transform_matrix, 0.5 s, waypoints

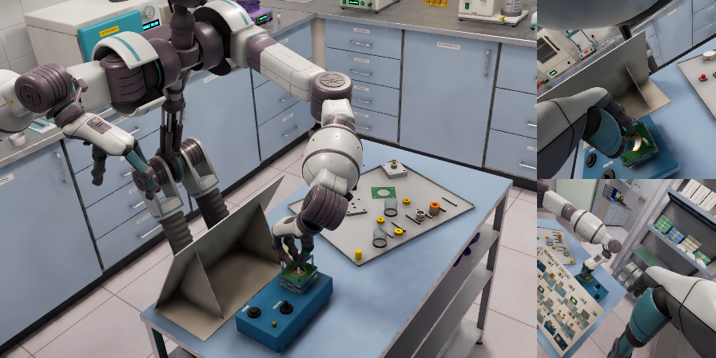R 447 -499 465, -1 1 -100, 94 35 0, 119, tips 21 -14 152, 30 130 154, 6 130 155. L 646 -190 143, 0 5 -100, 100 8 1, 8, tips 22 -42 153, 34 -69 155, 9 -72 155. Base. Camera 1390 -997 1075, -60 60 -53, 74 67 -8
right matrix: -0.350 0.937 -0.006 0.447 0.937 0.350 0.008 -0.499 0.010 -0.003 -1.000 0.465; gripper: 0.119; thumb: 0.021 -0.014 0.152; index: 0.030 0.130 0.154; middle: 0.006 0.130 0.155
left matrix: -0.083 0.997 0.005 0.646 0.995 0.083 0.048 -0.190 0.048 0.009 -0.999 0.143; gripper: 0.008; thumb: 0.022 -0.042 0.153; index: 0.034 -0.069 0.155; middle: 0.009 -0.072 0.155
base: 0.000 0.000 0.000

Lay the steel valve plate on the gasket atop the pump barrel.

left matrix: -0.083 0.997 0.005 0.646 0.995 0.083 0.048 -0.190 0.048 0.009 -0.999 0.165; gripper: 0.017; thumb: 0.021 -0.038 0.153; index: 0.034 -0.078 0.154; middle: 0.009 -0.079 0.155
